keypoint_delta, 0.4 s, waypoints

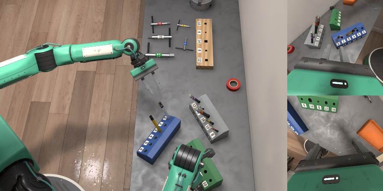R 84 1335 488, 0 100 0, 66 0 -75, 110. L -8 1422 931, 48 55 -68, -88 27 -40, 30. Camera 1573, -4 84 54, 100 4 0

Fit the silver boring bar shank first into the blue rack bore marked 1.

R500500500 L499495502501501500501501500
